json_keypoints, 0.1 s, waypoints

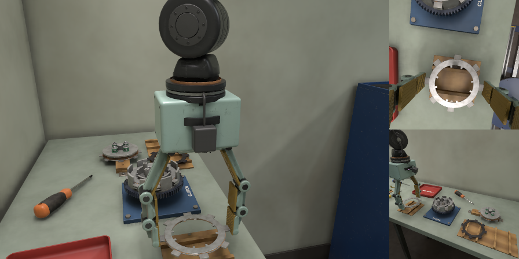R 630 112 57, 1 0 -100, -77 -64 -1, 127. Base. Camera 429 524 395, 42 -85 -32, -90 -44 0
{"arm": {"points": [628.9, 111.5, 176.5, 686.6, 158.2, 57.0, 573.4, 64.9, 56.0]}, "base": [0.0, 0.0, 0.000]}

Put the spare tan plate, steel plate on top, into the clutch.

{"arm": {"points": [644.6, 100.3, 206.3, 697.3, 144.2, 86.4, 592.2, 56.2, 86.3]}}
